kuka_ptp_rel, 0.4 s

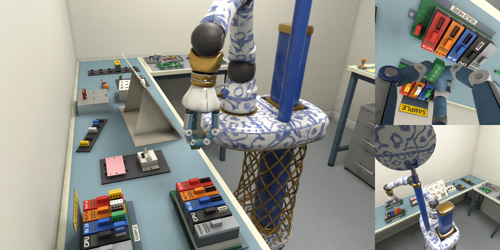R joints -53 25 -2 88 -2 60 -35, 388 401 209, 11 7 -99, 4 100 7, 7, tips 0 -15 145, 5 8 142, -5 8 142. Torso joints 582. Base. Camera 605 1001 578, -27 -85 -45, -95 30 0

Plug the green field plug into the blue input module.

PTP_REL {A1 -3.86, A2 16.06, A3 2.24, A4 -14.77, A5 -0.12, A6 6.19, A7 3.98}
GRIP(31.6)
